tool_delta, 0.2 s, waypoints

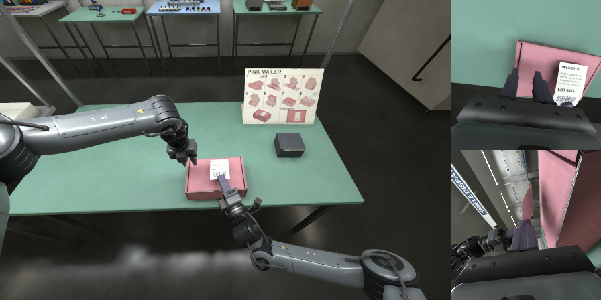R -15 582 312, -40 0 92, 0 100 0, 0. L -143 565 381, 8 99 10, 99 -9 5, 30. Base. Head 8 52. Camera 712, 0 79 61, 100 0 0

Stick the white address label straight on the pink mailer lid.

R500502500500500500501 L500502500500499500500 B500500500
